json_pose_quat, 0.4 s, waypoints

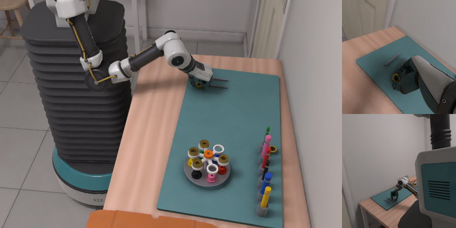R 482 -221 32, -3 21 -98, 99 17 1, 16, tips 16 25 125, 15 68 126, 6 44 74, -10 40 66, -21 39 59. Base. Camera 395 -1373 970, -2 72 -69, 100 2 0
{"arm": {"position": [0.482, -0.221, 0.032], "rotation": [0.079, -0.641, -0.760, -0.070], "gripper": 0.016, "thumb": [0.016, 0.025, 0.125], "index": [0.015, 0.068, 0.126], "middle": [0.006, 0.044, 0.074], "ring": [-0.010, 0.040, 0.066], "little": [-0.021, 0.039, 0.059]}, "base": [0.000, 0.000, 0.000]}

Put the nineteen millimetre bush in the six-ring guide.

{"arm": {"position": [0.481, -0.221, 0.030], "rotation": [0.081, -0.641, -0.760, -0.068], "gripper": 0.000, "thumb": [0.016, 0.037, 0.122], "index": [0.017, 0.052, 0.122], "middle": [0.006, 0.044, 0.071], "ring": [-0.010, 0.040, 0.064], "little": [-0.021, 0.039, 0.057]}}
